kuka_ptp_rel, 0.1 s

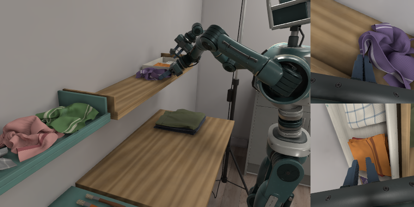R joints 73 30 -33 83 40 -97 -66, 650 -262 1259, 66 0 -75, -75 0 -66, 18. L joints 118 -7 -126 74 -108 68 105, 629 -13 1176, 77 24 -59, 30 -95 0, 2. Torso joints 503. Base. Camera 109 1242 1509, 38 -86 -33, -91 -41 1

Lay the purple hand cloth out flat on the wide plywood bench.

L: PTP_REL {A1 0.40, A2 0.53, A3 0.20, A4 0.41, A5 0.33, A6 -0.31, A7 -1.66}
L: GRIP(0.0)
